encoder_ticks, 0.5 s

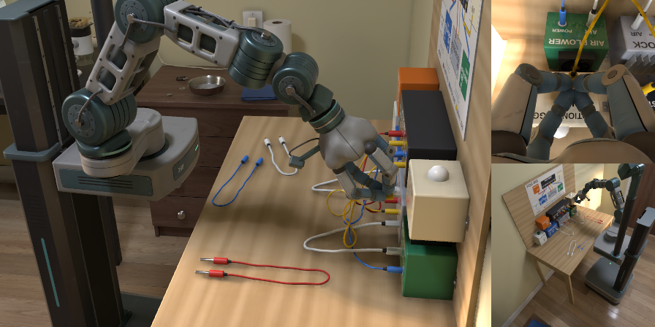R joints 85 -72 28 89 -14 27 -55, 647 -221 981, 59 9 -80, 46 78 43, 6, tips 0 -15 154, 13 0 154, 0 10 152, -9 0 152. Torso joints 560. Base. Camera 676 -1212 1551, -24 85 -47, 97 25 -5
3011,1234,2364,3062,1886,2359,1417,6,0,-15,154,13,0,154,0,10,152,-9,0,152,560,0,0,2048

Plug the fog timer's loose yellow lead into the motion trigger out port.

2978,1272,2381,3016,1870,2422,1415,0,0,-6,150,-1,0,146,0,-1,146,1,0,146,560,0,0,2048
